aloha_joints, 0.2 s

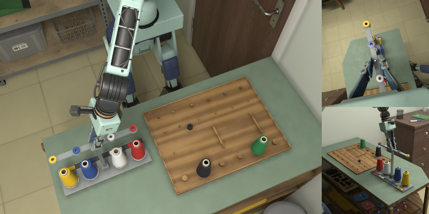R joints 11 34 -22 83 -9 54 -114, 530 -343 261, 0 -37 -93, -100 -2 0, 17. Torso joints 407. Base. Camera 993 -283 1221, -45 17 -87, 38 93 -2
[0.190, 0.601, -0.378, 1.455, -0.156, 0.939, -1.996, 0.12, 0.407, 0.000, 0.000, 0.000]

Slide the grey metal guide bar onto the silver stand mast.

[0.190, 0.603, -0.378, 1.455, -0.156, 0.937, -1.996, 0.23, 0.406, 0.000, 0.000, 0.000]
